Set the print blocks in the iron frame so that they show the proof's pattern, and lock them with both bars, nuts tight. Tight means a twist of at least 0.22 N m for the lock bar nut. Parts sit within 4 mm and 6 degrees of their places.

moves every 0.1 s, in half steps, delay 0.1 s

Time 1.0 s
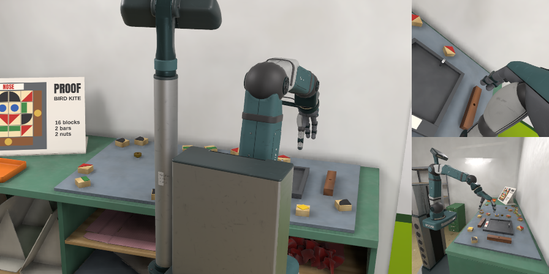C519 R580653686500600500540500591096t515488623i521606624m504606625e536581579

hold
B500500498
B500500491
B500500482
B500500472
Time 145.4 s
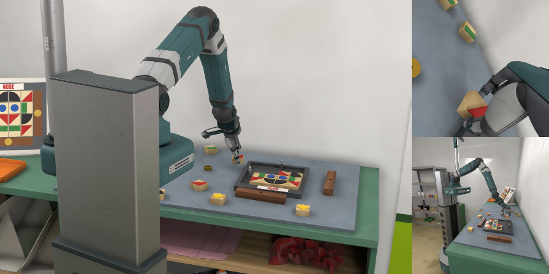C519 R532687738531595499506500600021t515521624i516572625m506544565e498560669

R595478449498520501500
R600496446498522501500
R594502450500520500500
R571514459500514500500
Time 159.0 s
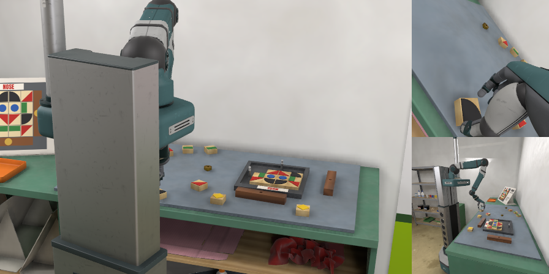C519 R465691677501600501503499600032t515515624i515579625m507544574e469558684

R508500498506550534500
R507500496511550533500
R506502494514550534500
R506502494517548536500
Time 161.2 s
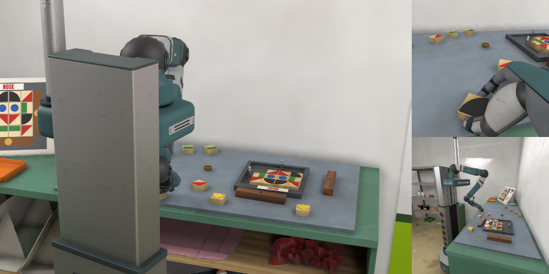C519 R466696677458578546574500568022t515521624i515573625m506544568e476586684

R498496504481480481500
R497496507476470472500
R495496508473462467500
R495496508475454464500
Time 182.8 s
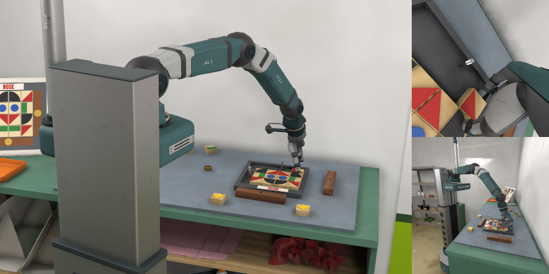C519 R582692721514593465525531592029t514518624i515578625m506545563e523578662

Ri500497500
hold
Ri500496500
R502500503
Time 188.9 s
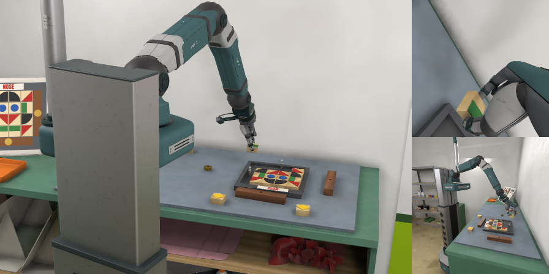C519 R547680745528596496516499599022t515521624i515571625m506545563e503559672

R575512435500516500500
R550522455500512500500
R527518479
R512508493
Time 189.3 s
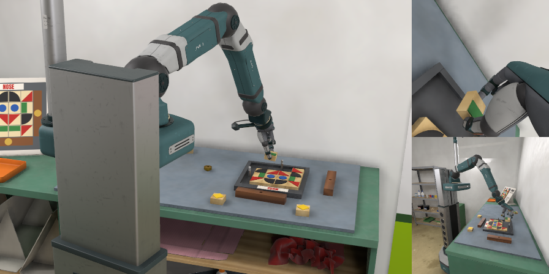C519 R560683733527596493526500596022t515521624i515571625m506545563e511559667

hold
R501500497
hold
hold
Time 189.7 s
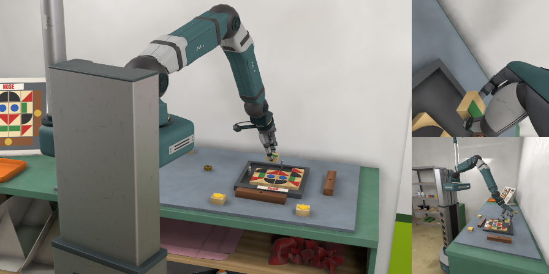C519 R560683732527596493527500596022t515521624i515571625m506545563e512560666

R498522501
R497544499
R497554499
R500544500t500508499i501492499
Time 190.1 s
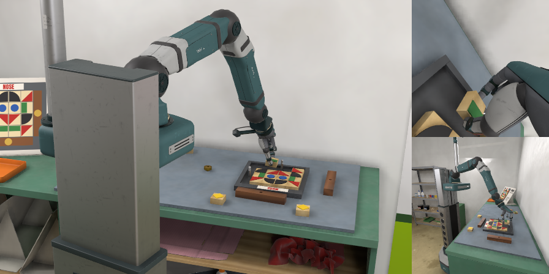C519 R560689732527596493527500596022t515521624i515571625m506545563e513563667

R500526500t500503500i500497500
Rt500499500i500501500
Rt500497500i500503500
Rt500497500
hold
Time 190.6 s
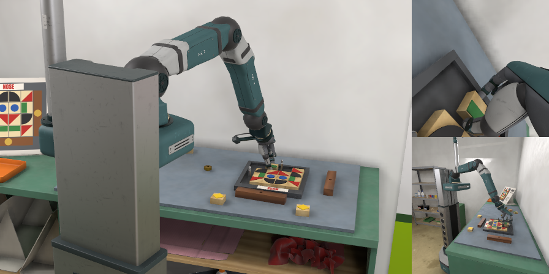C519 R560694732527596493526500596025t515519624i515573625m506545563e514568668

Ri500502500
hold
R500500500497500502500i500502500
R502496503486500511500
R502490508473502521500i500502500
R505488511466504528500i500503500
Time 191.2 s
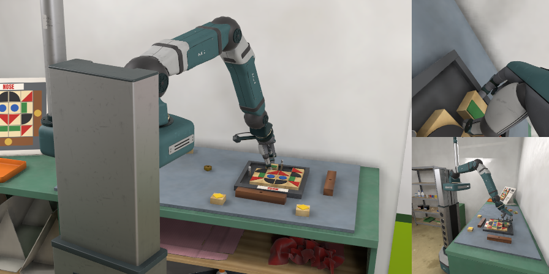C519 R560693732524596489526504596026t515518624i515574625m506545563e514569668

R504488510464504529500
R502492492475502517500
R500498477
R499500468m500500502
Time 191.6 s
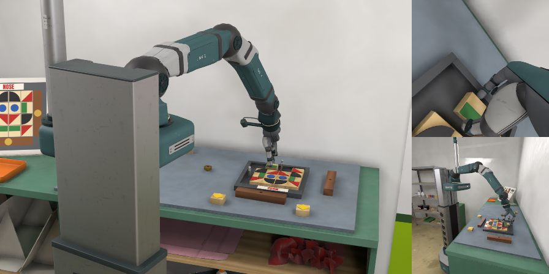C519 R560691732507594467525530592028t515518624i515576625m506545563e514573669

R497502469499498498500i500499500
R499502479
R500500493500500500500
Ri500497500
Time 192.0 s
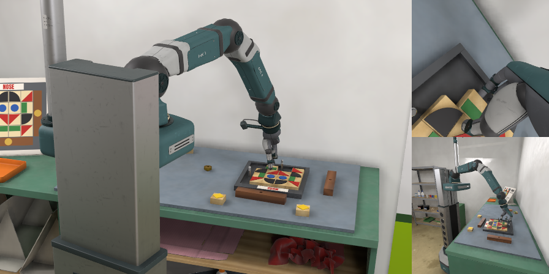C519 R560691727508594467525531592029t515517624i515578625m506545565e515570668

hold
R502500499i500496500
R504500507
R504494514i500495500
R499468514500498500500i501496500
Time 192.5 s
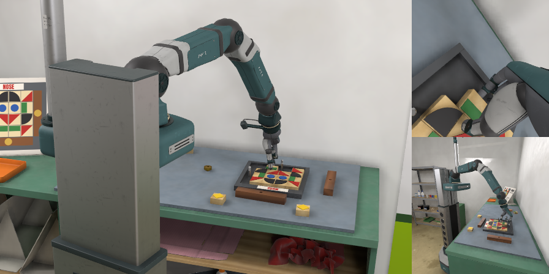C519 R560691727508594467525530592028t515517624i515576625m506545565e515570668

R488444515502496499500t500495500i500505500m500499502
R454446533505494497500i500507500m500499505
R420466554510490496500i500507500m500500506
R400484570510486496500m500500506
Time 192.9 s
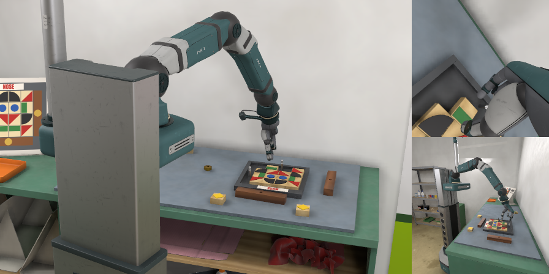C519 R557683732510594469523529593031t515514624i515578625m506544567e512564668

R393494575512484497500m500500504
R392498576512486497500
R391500574513486499500m500500501
R389500575513486499500m500500501
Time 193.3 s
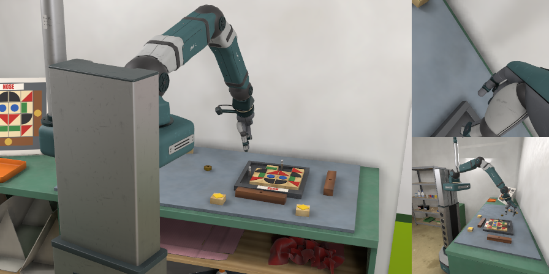C519 R536681747515596478514520597035t515513624i515581625m506544573e501561674

R389500575513486499500
R392500576514486501500
R392500576514486501500
R393500575514488501500
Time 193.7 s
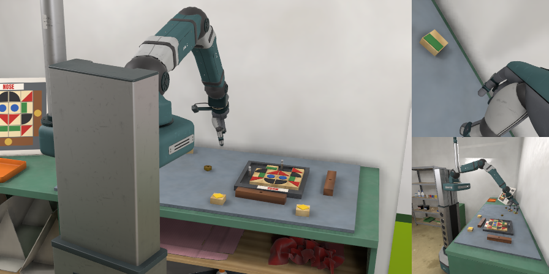C519 R514681762517598488504511599035t515512624i515581625m506544574e489564679

R399500569513488502500
R412500559513490502500
R430500547511494503500
R460500527505496501500
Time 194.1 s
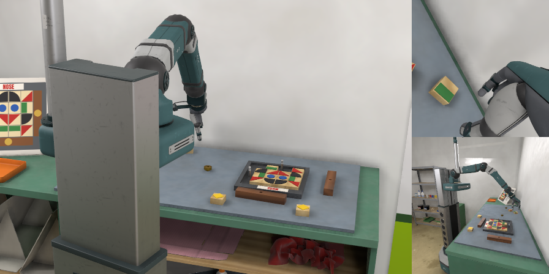C519 R494681777517599499495502600035t515512624i515581625m506544574e479570683

hold
R496500500
hold
hold
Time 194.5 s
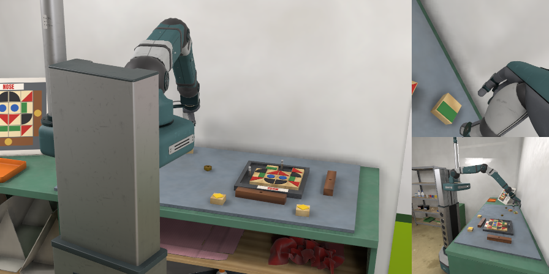C519 R489681780516599501493500600035t515512624i515581625m506544574e477572684

hold
R489528497
R476558496501498502500
R479572496
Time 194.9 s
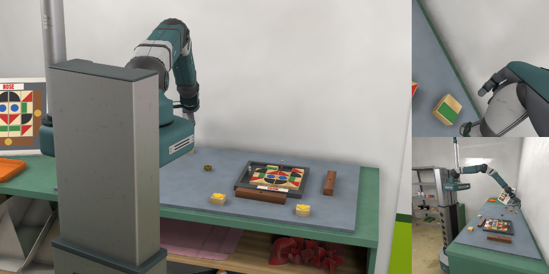C519 R488683780516599501493500600035t515512624i515581625m506544574e476574684

R489564497500498500500
R496538498
R497514499
R498500501
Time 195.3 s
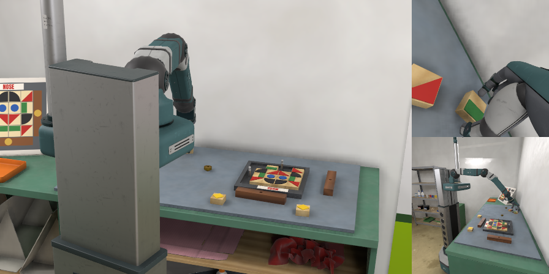C519 R485695780515599501492500600035t515512624i515581625m506544574e475584685

hold
hold
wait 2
R502498499
hold
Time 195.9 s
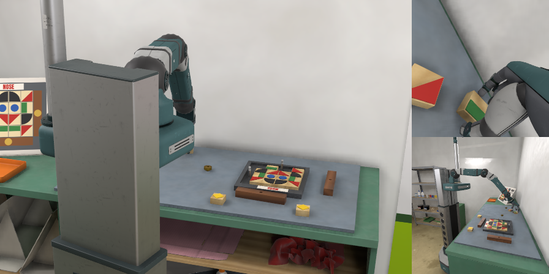C519 R485695780515599501492500600035t515512624i515581625m506544574e475584685

hold
R500500500
hold
Rt500512500i500488500
hold
Rt500512500i500489500
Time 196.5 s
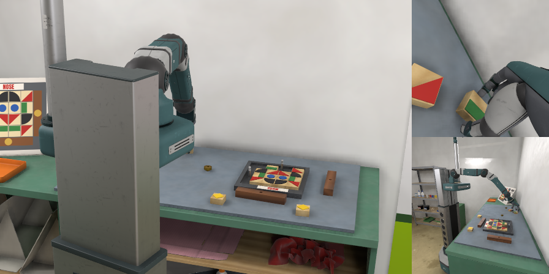C519 R485695780515599501492500600027t515518624i515575625m506544574e475584685

Rt500501500i500498500
Rt501503499i501496499m500500497
hold
R500500500501494495500t501507499i501493499m500500497
R497502499502484487500m500500497
R496502498502482487500m500500497
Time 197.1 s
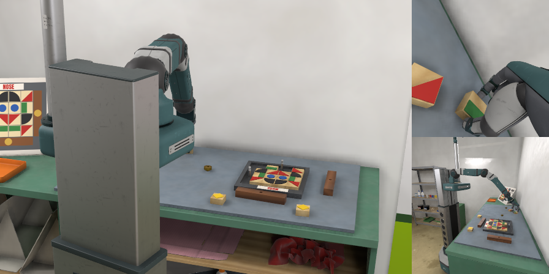C519 R485695780517599502490500600022t515520624i516572625m506544571e475584685

R499502498500490493500m500500497
R500502500
hold
hold
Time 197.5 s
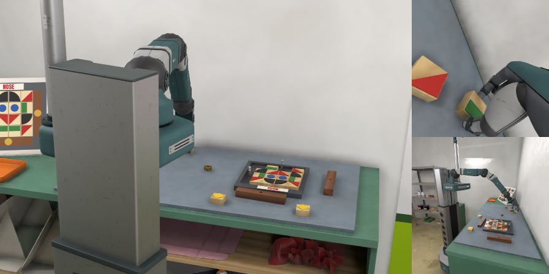C519 R485695780522597504482500598022t515521624i515572626m506544568e475584685

R505472497t500510498i501490498m500501498
R514442492500502500500t500511498i501488498m500500497
R535422476502506499500m500500497
R559428459500510500500t501511498m500501497
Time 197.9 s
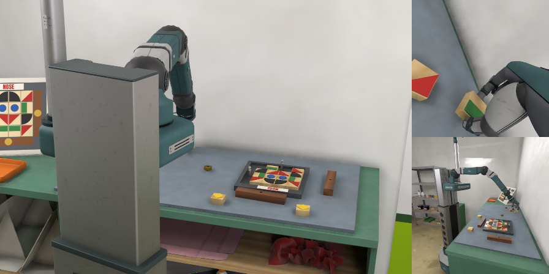C519 R487688779523597504483499599021t515521624i515571626m507544565e475578685

R585452443500516500500
R600480434498518501500
R607496430498520501500
R609498429500520500500
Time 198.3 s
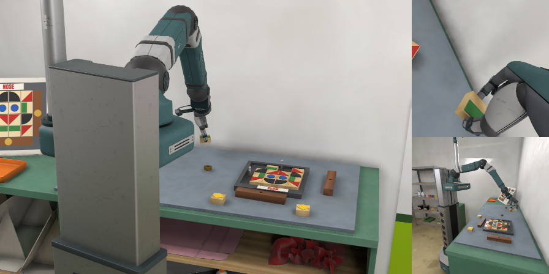C519 R504680767523597502494499600022t515521624i515571626m506545563e482563681

R608500427500520500500
R609500426497520499500
R611500428497522499500
R609500429500522500500
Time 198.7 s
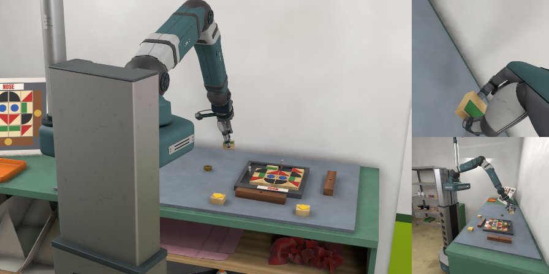C519 R526680752523597498509500600022t515521624i515571626m506545563e494557676

R604500429500522500500
R598502433500520500500
R576512451500516500500
R550524467500510500500
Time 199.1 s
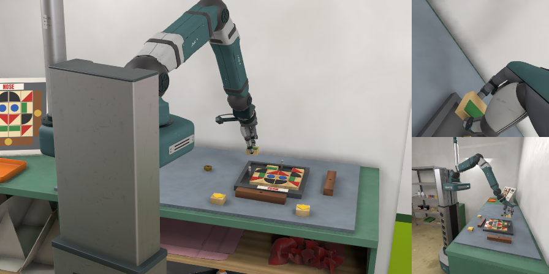C519 R546680738522597495524499597022t515521624i515571626m506545563e504555670

R526520484
hold
hold
hold
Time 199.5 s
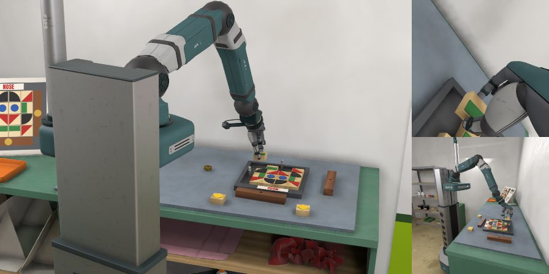C519 R550683735522597494527499596022t515521624i515571626m506545563e508558669

hold
R499526498
R499550498497498499500
R503554498
R512540497499500498500
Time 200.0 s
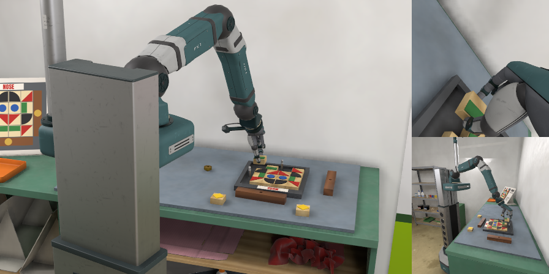C519 R550688735522597494527500596022t515521624i515571626m506545563e509562670

R520522495501500497500
R528508492500500496500
R531502490500500496500
R533502489498500497500
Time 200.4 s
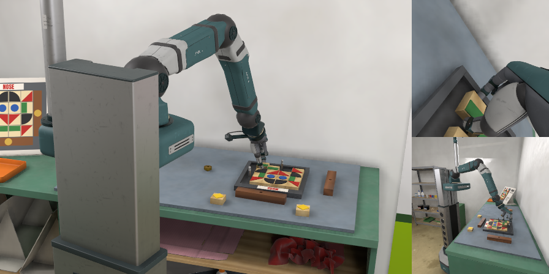C519 R554693734524597493526500596022t515521624i515571626m506545563e511567670

R535502488498500497500t498511498i501488497
R531502490500500496500t498508499i501491498
R519502493t500503500i500497500
R508500498499500498500t502499500i500501500
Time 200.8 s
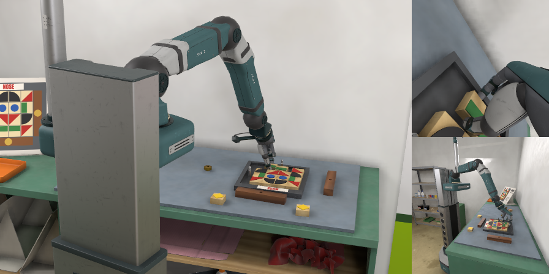C519 R560693732527596492527500596022t515521624i515571625m506545563e514568668

Rt502497500i500504500
Rt501496500i500505500
hold
Rt500499500i500504500m500500501
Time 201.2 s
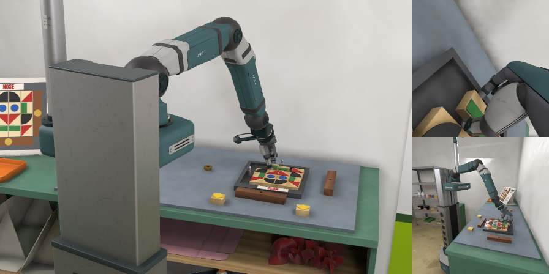C519 R561694732527596492527500596026t516518625i515574626m506545563e514569668

Rt500498500i500505500
hold
Ri500506500
R501500502498500501500
R501496506486500511500t500497500i500507500
R504492510473502521500
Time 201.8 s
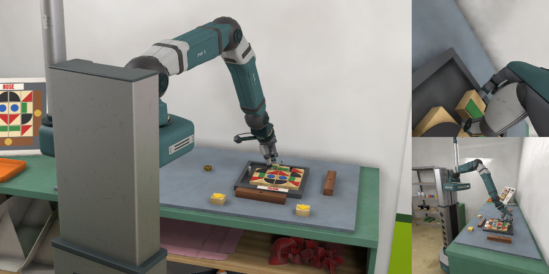C519 R561693732527596491527502596027t516518624i515575625m506545564e514568668

R503490512464504529500t500499500i500507501
R502490508464504529500t500501500i500508501
R499494494476502519500
R498500478490500506500i501507500
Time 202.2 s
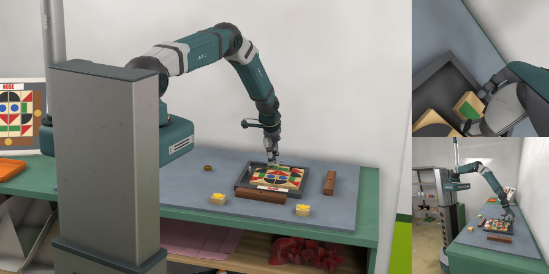C519 R561691733508595469526528592030t516516624i515578626m506545564e514573669

R497502469
R499502468i500499500m500499501
R499502479i500495500
Ri499495500
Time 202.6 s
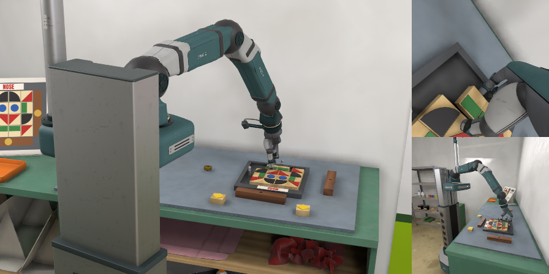C519 R561691727508594466525531592032t516517624i516582626m506545564e515570667

hold
Ri500498500
Ri500498500
Ri500497500
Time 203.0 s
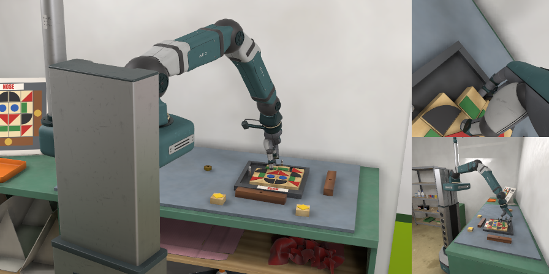C519 R561691727508594466525531592030t516517624i515579626m506544565e515570667

R499500498
hold
R501500497
Ri500497499
hold
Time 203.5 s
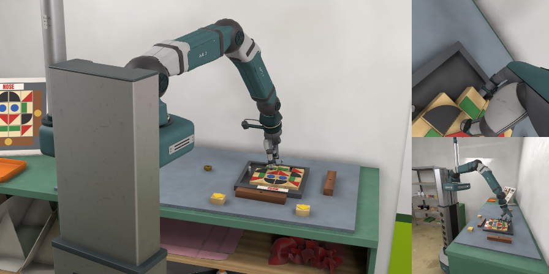C519 R561691726508594466525531592030t516517624i515579626m506544565e515570667

hold
R501500506500498500500i501496500
R504492514
R499466514500498500500
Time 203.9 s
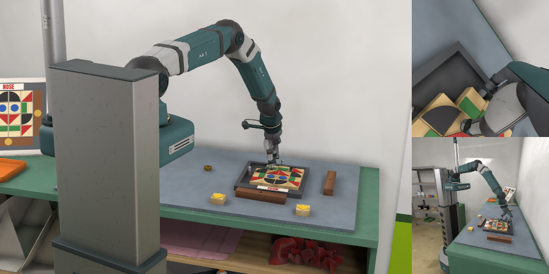C519 R561691727508594466525531592029t516517624i515577625m506544565e515570667

R485442514502496499500t500495500i500505500m500500502
R444448523504488495500t499495500m500499505
R405466537507478493500m500500506
R384486548509472492500m500500506
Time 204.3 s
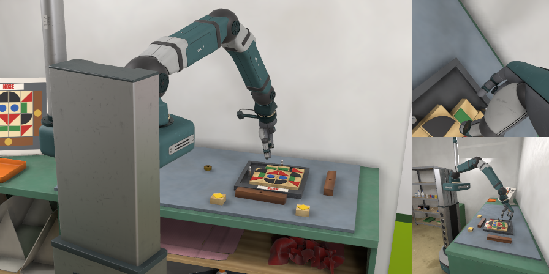C519 R554682731512594469520528594034t516513624i516580625m506544568e512563668

R377496552511472491500m500500504
R376500550512472493500m500500503
R374500551512470493500
R373500552510470494500
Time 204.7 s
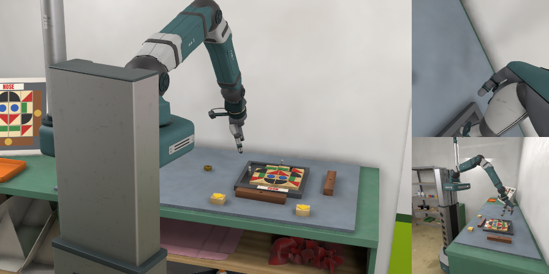C519 R530681742523595480501520598035t516512624i516581625m506544573e499556673

R373500552512470493500
R371500551513470494500
R373500549513472494500
R371500551513472494500
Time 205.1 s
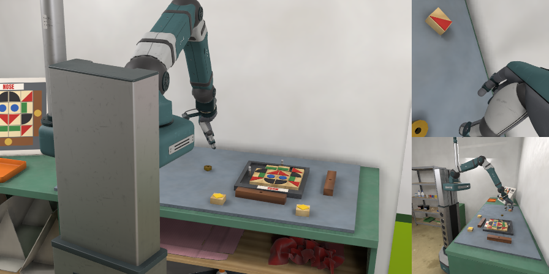C519 R504681753531595494481512597035t516512624i516581625m506544574e486555677

R374502551513472494500
R375502548514474496500
R377500547514476496500
R394500541512478497500
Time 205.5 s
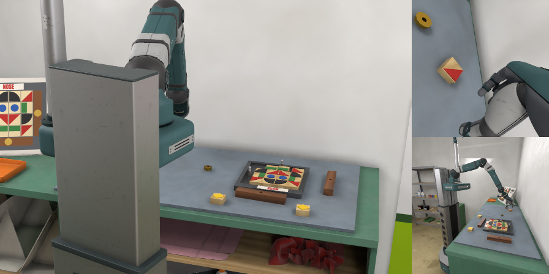C519 R479681764534593509463505593035t516512624i516581625m506544574e473558681

R418500531508484498500
R452500518504490500500
hold
hold
